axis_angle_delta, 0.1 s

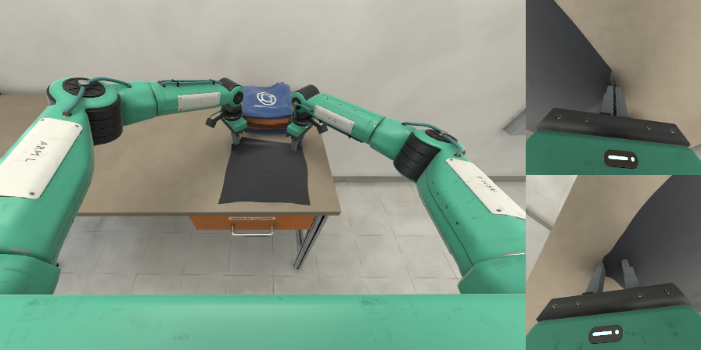R 742 -137 813, 1 0 -100, -77 64 0, 32. L 747 104 836, 4 0 -100, 81 59 3, 2. Base. Head 0 52. Camera 131 0 1407, 61 0 -79, 0 -100 0

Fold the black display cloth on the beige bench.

right position: 0.3 -0.3 -0.4; rotation: 0.37 0.89 -0.27 0.1; gripper: 3.9
left position: 0.0 0.0 0.0; gripper: 0.0
base: 0.0 0.0 0.0
